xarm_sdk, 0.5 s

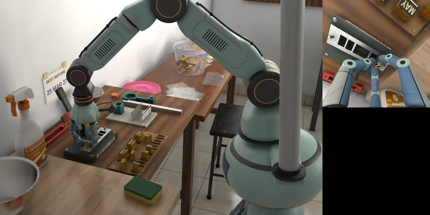R 531 55 51, -1 -2 -100, 17 99 -3, 13, tips 0 -10 142, 16 6 145, -16 5 145. Base. Camera 105 1131 764, 15 -88 -46, -99 -17 0
arm.set_servo_cartesian([531.2, 55.3, 51.3, -178.5, -0.5, 170.3])
arm.set_gripper_position(78)
arm.move_thumb(0.0, -10.1, 142.0)
arm.move_index(16.1, 5.5, 144.7)
arm.move_middle(-16.0, 4.5, 144.5)
base.move(0.0, 0.0, 0.0)

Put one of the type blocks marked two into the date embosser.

arm.set_servo_cartesian([530.8, 55.5, 55.5, -178.5, -0.5, 170.3])
arm.set_gripper_position(109)
arm.move_thumb(0.0, -13.1, 142.0)
arm.move_index(18.3, 6.8, 144.9)
arm.move_middle(-17.6, 6.5, 144.4)
base.move(0.0, -0.1, 0.0)
